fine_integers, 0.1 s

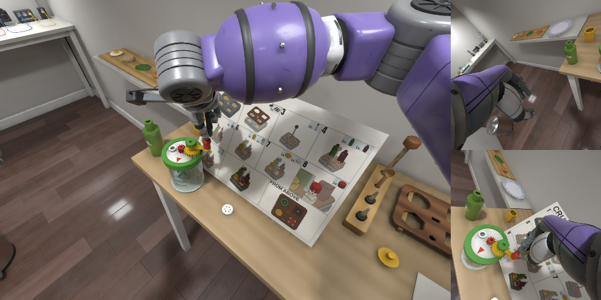R 467 -46 1103, -3 -9 -100, 97 -25 -1, 0, tips 15 41 124, 24 50 125, 7 50 125, -10 40 65. L 392 333 1153, 0 0 -100, -100 -8 0, 28, tips 15 -25 124, 24 -68 125, 6 -68 125, -10 -41 66. Base. Head -12 46. Camera 105 -17 1417, 68 -14 -72, -21 -98 0
46693,-4647,110346,24449,18854,-1263,0,1531,4084,12391,2367,5000,12534,652,4974,12517,-973,4004,6473,39205,33272,115331,-23130,21243,-6,2828,1498,-2513,12414,2408,-6844,12548,632,-6838,12548,-998,-4055,6601,0,0,0,-2088,8024

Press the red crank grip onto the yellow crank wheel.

46909,-4591,110046,24449,18856,-1264,0,1539,4448,12328,2291,4809,12444,632,4759,12420,-973,4004,6173,39204,33272,115327,-23131,21243,-5,2849,1500,-2520,12415,2495,-6841,12543,630,-6845,12546,-996,-4055,6611,-2,-6,-1,-2085,8024
